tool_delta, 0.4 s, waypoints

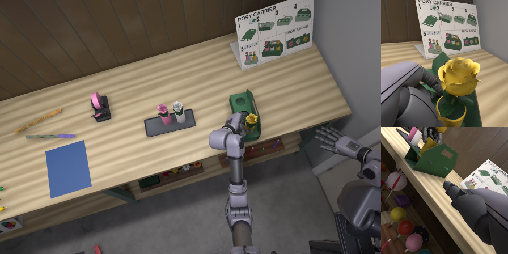R 527 1289 342, -19 97 18, -69 -26 67, 28, tips 56 104 74, 30 140 101, 5 153 102, -20 144 98, -44 120 89. L 166 1227 447, 67 75 2, 6 -2 -100, 23, tips 14 -21 124, 23 -72 125, 5 -45 63, -12 -42 56, -28 -40 51. Base. Camera 2144, -7 94 34, 100 8 0

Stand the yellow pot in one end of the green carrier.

R500500500t500500500i500503496m500500500r500500500l499502497 L480500522500500500485t503486497i499513497m500500501r500499500l500500501 B500500500
